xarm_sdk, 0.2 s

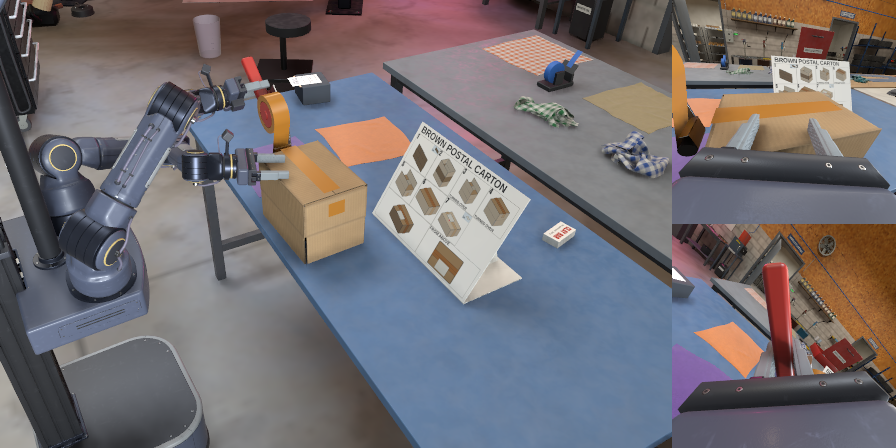R 644 142 305, 100 0 0, 0 -63 77, 22. L 565 -122 205, 93 -34 -12, -34 -94 0, 70. Base. Camera -30 -1380 1083, 41 68 -61, 86 -51 1
right.set_servo_cartesian([644.1, 142.0, 304.7, 90.0, -39.4, 90.2])
right.set_gripper_position(168)
left.set_servo_cartesian([565.3, -122.4, 204.7, 178.9, -83.3, -18.6])
left.set_gripper_position(540)
base.move(0.0, 0.0, 0.0)

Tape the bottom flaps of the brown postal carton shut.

right.set_servo_cartesian([643.9, 148.6, 303.4, 90.0, -37.6, 90.7])
right.set_gripper_position(0)
left.set_servo_cartesian([565.8, -122.6, 199.2, 178.8, -82.2, -18.5])
